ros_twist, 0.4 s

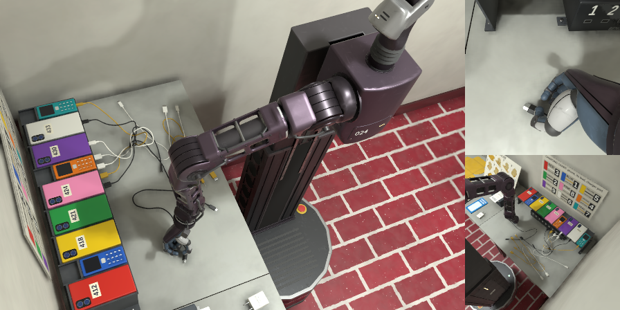R 99 -486 9, 60 18 -78, -44 -74 -51, 6, tips 15 26 90, 15 52 92, 6 36 62, -8 34 55, -18 33 50. Base. Camera 575 -745 1450, -43 32 -84, 43 90 12

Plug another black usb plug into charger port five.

twist: {linear: {x: 0.010, y: 0.017, z: -0.005}, angular: {x: -0.13, y: 0.06, z: 0.00}}
gripper: {position: 0.006}
thumb: {thumb_x: 0.000, thumb_y: 0.000, thumb_z: 0.000}
index: {index_x: 0.000, index_y: 0.000, index_z: 0.000}
middle: {middle_x: 0.000, middle_y: 0.000, middle_z: 0.000}
ring: {ring_x: 0.000, ring_y: 0.000, ring_z: 0.000}
little: {little_x: 0.000, little_y: 0.000, little_z: 0.000}
cmd_vel: {linear: {x: 0.000, y: 0.000}, angular: {z: 0.000}}
